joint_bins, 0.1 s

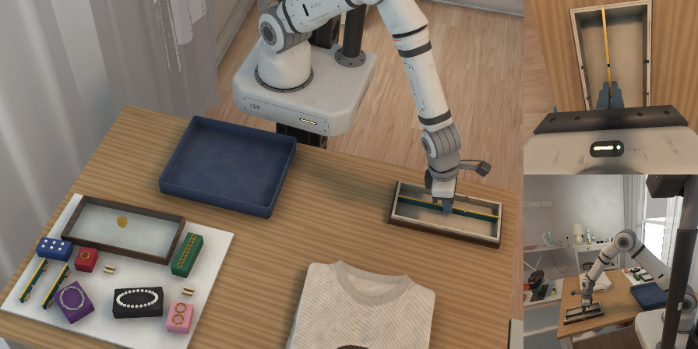R joints -61 40 105 23 24 -54, 311 522 25, -3 27 -96, 100 9 0, 3. Torso joints 452. Base. Camera 1380 475 1248, -61 -25 -75, -38 92 0

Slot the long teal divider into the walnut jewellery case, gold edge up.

128 128 128 128 129 128 32 128 128 128 128
